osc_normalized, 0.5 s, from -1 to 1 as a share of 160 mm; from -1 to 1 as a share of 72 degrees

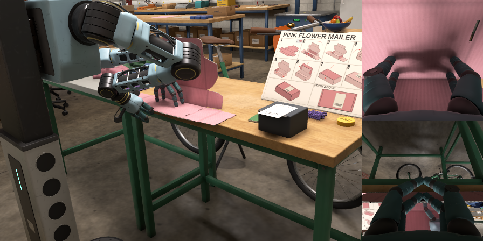R 335 -29 832, 69 1 -72, -1 100 0, 0, tips 18 -5 131, 19 8 131, -19 7 130, -19 -7 130. L 515 40 837, 12 0 -99, 0 100 0, 105, tips 18 61 131, 19 -60 131, -19 -60 131, -19 60 131. Base. Camera -448 -1066 1282, 64 69 -35, 71 -70 -7

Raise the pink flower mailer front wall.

[0.267, -0.039, 0.180, -0.004, 0.005, 0.000, 1.00, 0.000, 0.000, 0.000, 0.000, 0.000, 0.000, 0.000, 0.000, 0.000, 0.000, 0.000, 0.000, 0.000, 0.000, 0.000, 0.000, 0.000, 0.000, -0.82, 0.002, -0.007, -0.001, 0.000, 0.000, 0.000, 0.000, 0.000, 0.000, 0.000, 0.000, 0.000, 0.000, 0.000, 0.000]
